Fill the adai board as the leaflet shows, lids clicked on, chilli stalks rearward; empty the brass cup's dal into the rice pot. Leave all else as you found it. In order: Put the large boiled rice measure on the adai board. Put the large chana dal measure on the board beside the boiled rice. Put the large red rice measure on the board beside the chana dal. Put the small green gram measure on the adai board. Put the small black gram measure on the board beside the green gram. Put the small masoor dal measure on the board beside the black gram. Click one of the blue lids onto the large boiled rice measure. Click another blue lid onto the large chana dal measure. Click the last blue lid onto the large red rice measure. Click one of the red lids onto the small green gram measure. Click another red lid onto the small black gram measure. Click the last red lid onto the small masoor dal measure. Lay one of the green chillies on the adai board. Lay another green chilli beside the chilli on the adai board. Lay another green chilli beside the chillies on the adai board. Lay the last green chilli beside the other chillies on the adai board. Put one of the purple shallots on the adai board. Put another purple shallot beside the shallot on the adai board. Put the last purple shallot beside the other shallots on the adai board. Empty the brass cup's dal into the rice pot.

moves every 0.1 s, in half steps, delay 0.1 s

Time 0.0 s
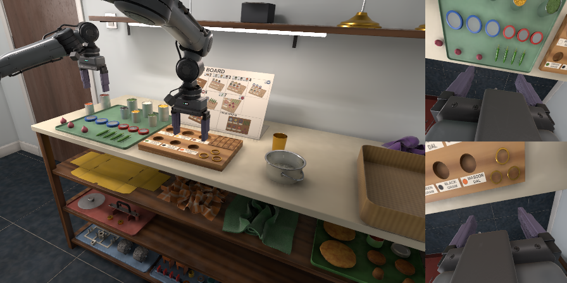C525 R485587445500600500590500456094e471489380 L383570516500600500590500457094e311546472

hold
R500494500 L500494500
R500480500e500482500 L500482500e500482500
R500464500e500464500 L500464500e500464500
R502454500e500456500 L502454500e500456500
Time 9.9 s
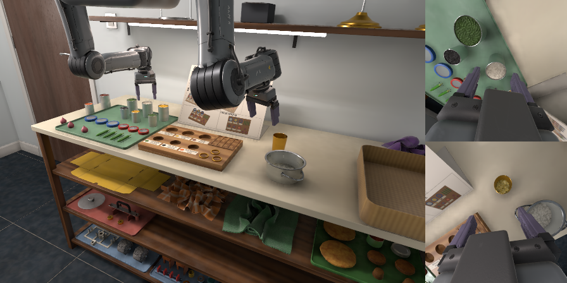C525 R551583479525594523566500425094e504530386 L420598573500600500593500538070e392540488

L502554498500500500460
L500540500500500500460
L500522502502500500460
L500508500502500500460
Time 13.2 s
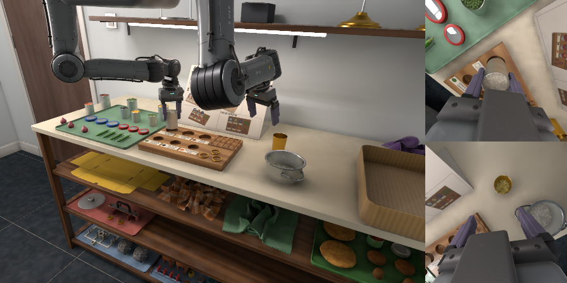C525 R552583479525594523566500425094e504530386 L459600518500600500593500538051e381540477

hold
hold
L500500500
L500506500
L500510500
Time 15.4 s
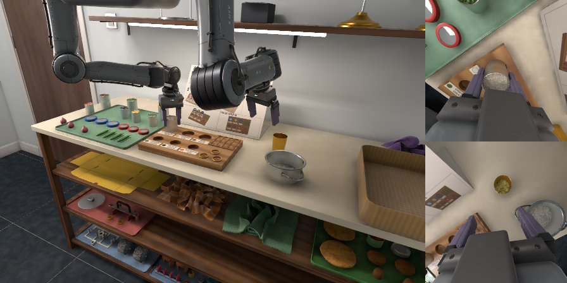C525 R552583479525594523566500425094e504530386 L459607518500600500593500538051e383540474

E628500
E611500
E581500
hold
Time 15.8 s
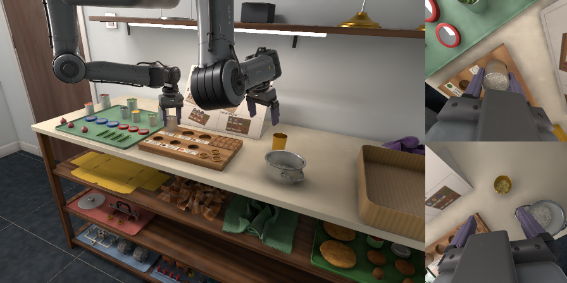C525 R552583479525594523566500425094e504530386 L459607518500600500593500538051e383540474

hold
hold
hold
hold
hold
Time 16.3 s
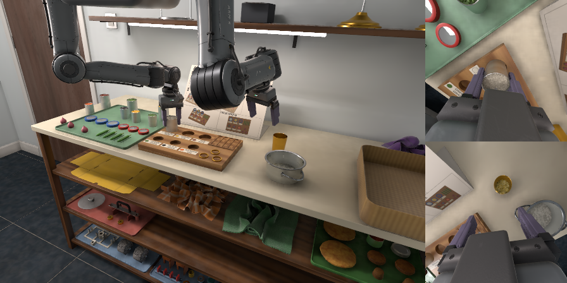C525 R552583479525594523566500425094e504530386 L459607518500600500593500538051e383540474

hold
L501500502500500500511
hold
hold
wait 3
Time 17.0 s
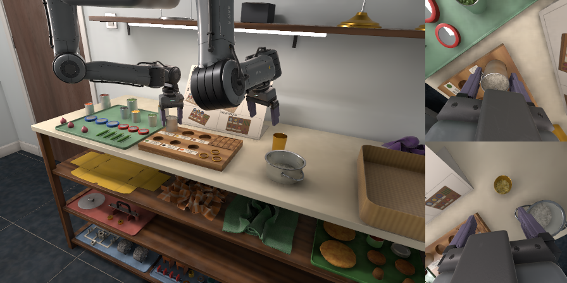C525 R552583479525594523566500425094e504530386 L459607518500600500593500538062e383540474

L499494498500500500508
L499476498
L497458508
L491444527
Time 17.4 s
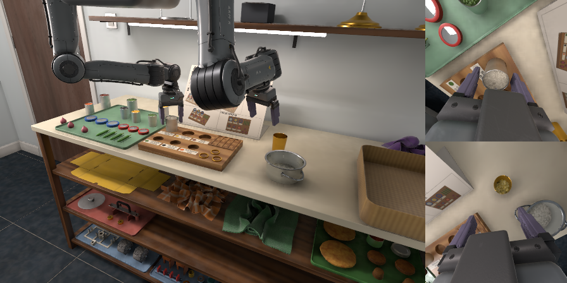C525 R552583479525594523566500425094e504530386 L459602519500600500593500538070e381540476

L481442549
L471456578
L464470597
L461482603
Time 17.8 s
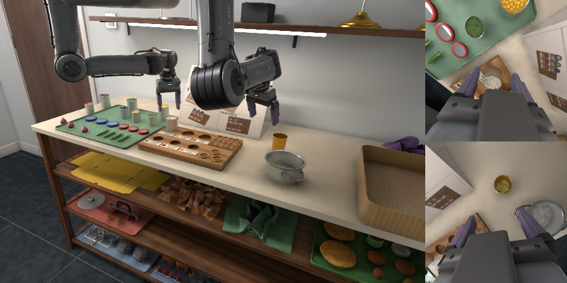C525 R552583479525594523566500425094e504530386 L453592535500600500593500538070e383540480

L460490606
L462496605
L466504592
L474518566
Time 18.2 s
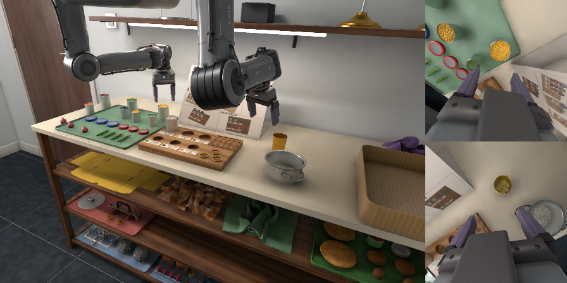C525 R552583479525594523566500425094e504530386 L445591557500600500593500538070e390540486

L483528539
L495524518
L500516504
hold
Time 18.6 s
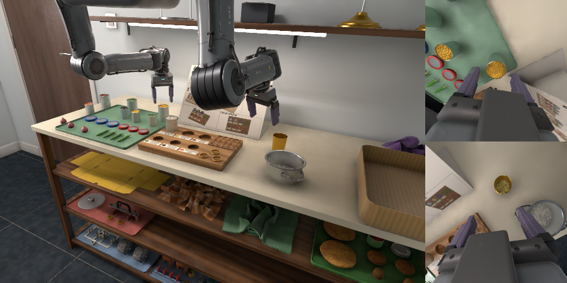C525 R552583479525594523566500425094e504530386 L443596562500600500593500538070e393540488

hold
hold
L500520500
L500540500
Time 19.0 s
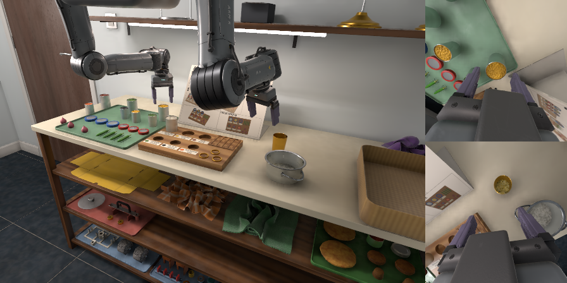C525 R552583479525594523566500425094e504530386 L443597562500600500593500538070e393540488

L501548497
L502548499500500500460
L500536500500500500460
L499520503502500499460
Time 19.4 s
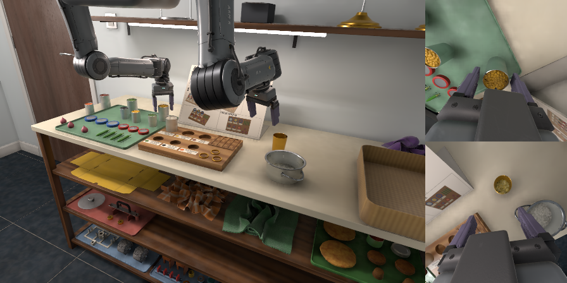C525 R552583479525594523566500425094e504530386 L443608562500600500593500538070e397540486

hold
hold
L501500497500500500460
L500500500498500501490
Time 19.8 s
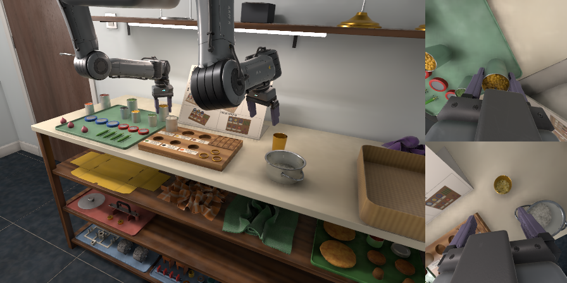C525 R552583479525594523566500425094e504530386 L443609562500600501593500538051e397540486

L500500500498500501490
L500500500500500500490
hold
hold
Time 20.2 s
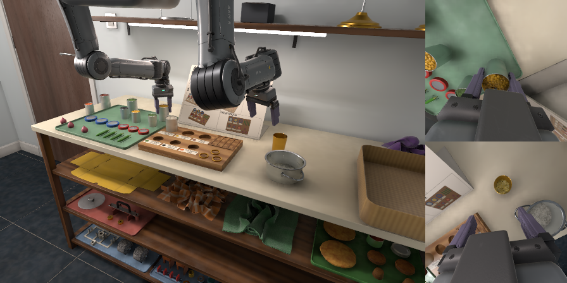C525 R552583479525594523566500425094e504530386 L443609562500600500593500538051e397540486

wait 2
L501478497
L505452491
L520430473500504500500
L537418447500508500500
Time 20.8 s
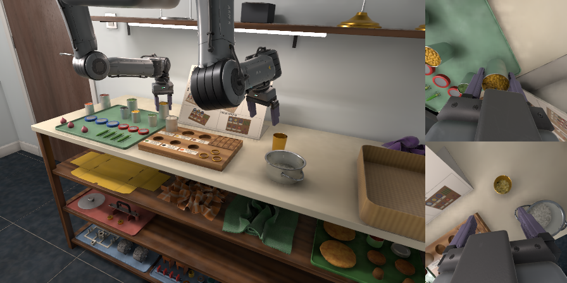C525 R552583479525594523566500425094e504531387 L444602561500600500593500537051e393540486

L553426421500512500500
L562444408498514501500
L568458401497514499500
L569468398499514498500
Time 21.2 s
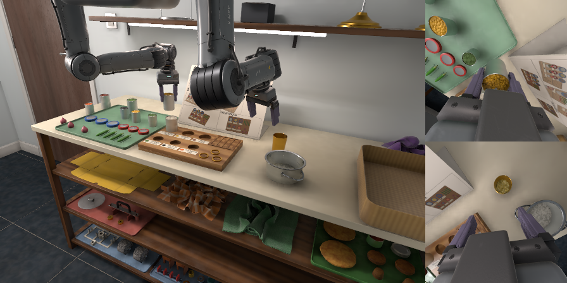C525 R552583479525594523566500425094e504531387 L456587543500600500596500529051e387540486

L571480395500516500500
L570492396498516501500
L568516405497514499500
L559542416499512498500
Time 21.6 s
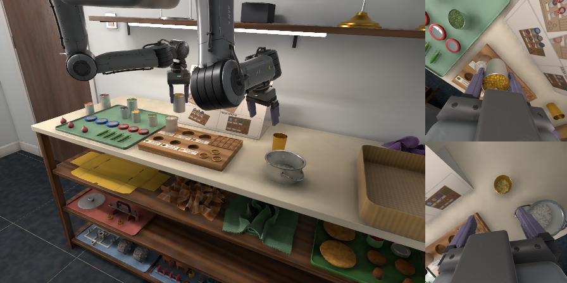C525 R552583479525594523566500425094e504530386 L471584520500600500598500517051e390540487

L539562443
L518568473500504500500
L505554491
L501530497
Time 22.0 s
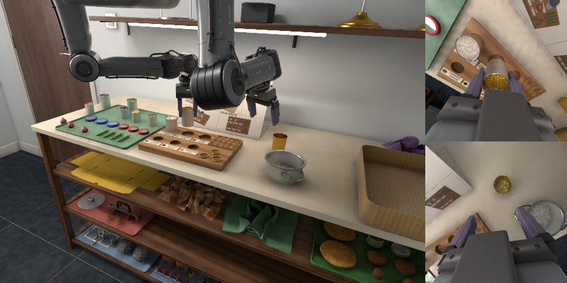C525 R552583479525594523566500425094e504530386 L478597510499600500599501512051e393540482

L501514502
L501506502
hold
L500500500
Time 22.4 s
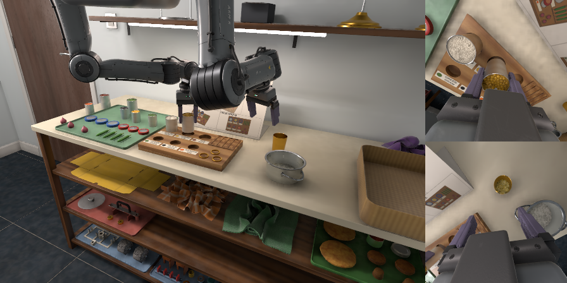C525 R552583479525594523566500425094e504530386 L478600510500600500599500512051e393540481

hold
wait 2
L500504500
L500508500
L500510500
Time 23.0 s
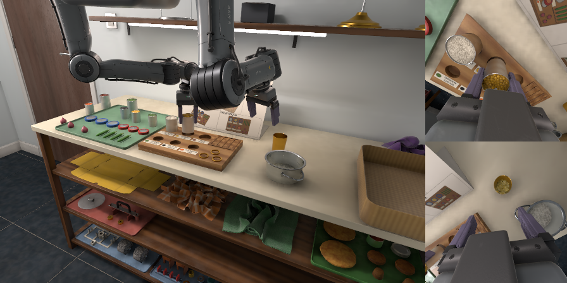C525 R552583479525594523566500425094e504530386 L478602510500600500599500512051e394540481

L500510500
L500510500
L500510500
L500510500
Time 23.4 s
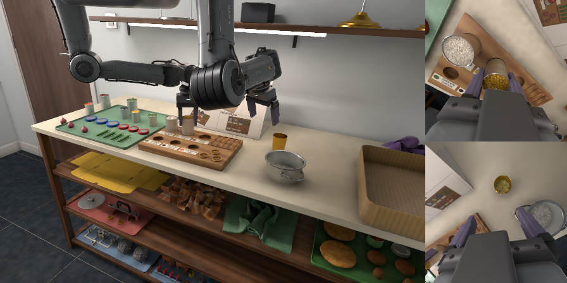C525 R552583479525594523566500425094e504530386 L478604510500600500599500512051e394540480

L500510500
L500510500
L500510500
L500510500
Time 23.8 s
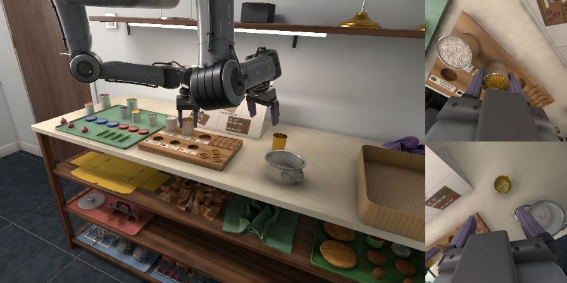C525 R552583479525594523566500425094e504530386 L478606510500600500599500512051e394540480

hold
hold
L501500502499500498512
hold
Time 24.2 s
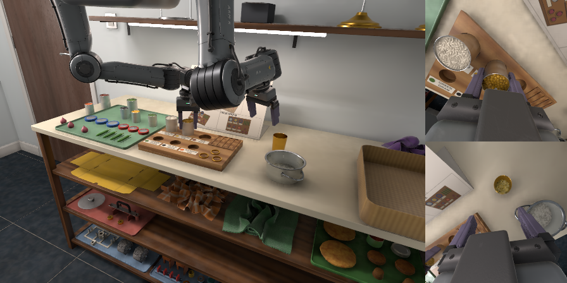C525 R552583479525594523566500425094e504530386 L478607510500600500599500512051e395540479

hold
hold
hold
hold
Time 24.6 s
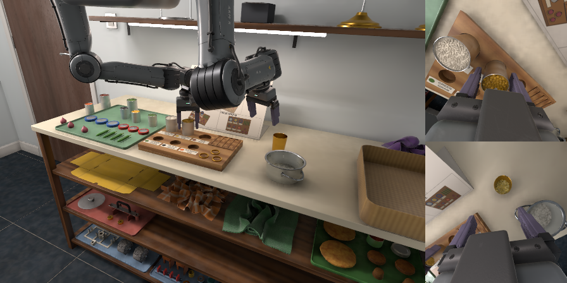C525 R552583479525594523566500425094e504530386 L478607510500600500599500512063e395540479

L499498498500500500507
L499482498
L498462501
L483444515501494502500
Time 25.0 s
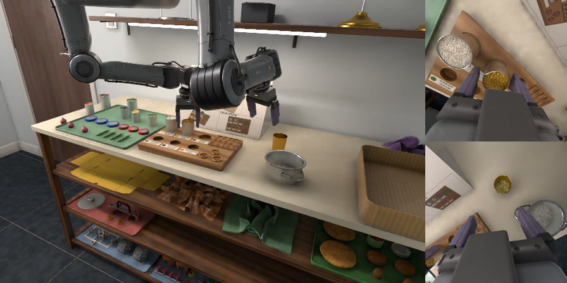C525 R552583479525594523566500425094e504530386 L478603510501600500599499513070e394540480

L463434529501488502500
L438444547500482500500
L419464561500476500500
L407482569498474501500
